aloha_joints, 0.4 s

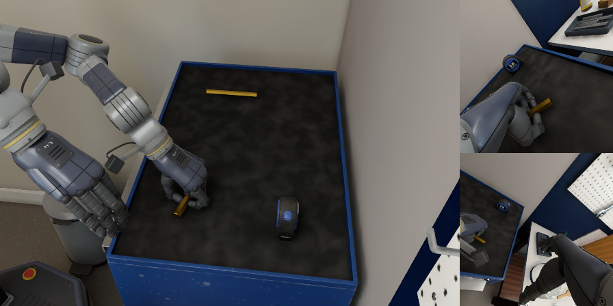R joints -51 70 31 76 -47 -97 5, 566 38 185, 0 0 -100, 100 0 0, 96, tips 15 -12 123, 21 106 124, 4 106 125, -13 107 122, -28 104 102. L joints 45 65 -79 82 41 -66 38, 616 229 -6, 1 0 -100, -100 -3 -1, 3, tips 18 -33 105, 19 -59 106, 7 -44 71, -10 -40 63, -21 -39 57. Torso joints 631. Camera 927 -245 691, -29 65 -70, 91 41 0
[0.787, 1.130, -1.376, 1.427, 0.719, -1.145, 0.659, 0.03, 0.018, -0.033, 0.105, 0.019, -0.059, 0.106, 0.007, -0.044, 0.071, -0.010, -0.040, 0.063, -0.021, -0.039, 0.057, -0.895, 1.223, 0.546, 1.330, -0.821, -1.701, 0.080, 1.00, 0.015, -0.012, 0.123, 0.021, 0.106, 0.124, 0.004, 0.106, 0.125, -0.013, 0.107, 0.122, -0.028, 0.104, 0.102, 0.631]

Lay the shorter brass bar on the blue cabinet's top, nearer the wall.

[0.788, 1.131, -1.376, 1.428, 0.725, -1.153, 0.656, 0.00, 0.019, -0.043, 0.101, 0.020, -0.049, 0.102, 0.007, -0.044, 0.067, -0.010, -0.040, 0.059, -0.021, -0.040, 0.053, -0.895, 1.223, 0.546, 1.329, -0.821, -1.701, 0.080, 1.00, 0.015, -0.012, 0.123, 0.021, 0.106, 0.124, 0.004, 0.106, 0.125, -0.013, 0.107, 0.122, -0.028, 0.104, 0.102, 0.631]
